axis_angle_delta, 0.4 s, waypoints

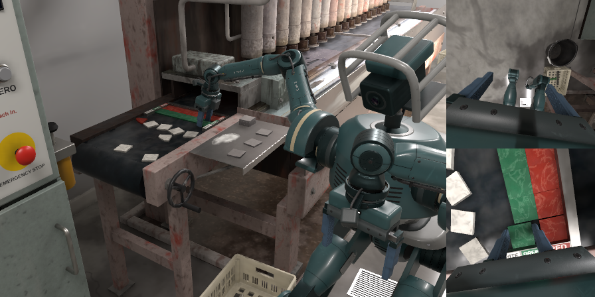R -3 -763 814, 6 -26 -96, -97 -22 0, 47. L 395 132 930, 0 0 -100, 0 -100 0, 110. Base. Camera 955 395 1433, -61 -66 -44, -73 68 -2

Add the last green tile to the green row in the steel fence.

right position: 0.0 0.0 0.0; rotation: 0.96 0.27 0.03 0.2; gripper: 6.2
left position: 0.0 0.0 0.0
base: 0.0 0.0 0.0
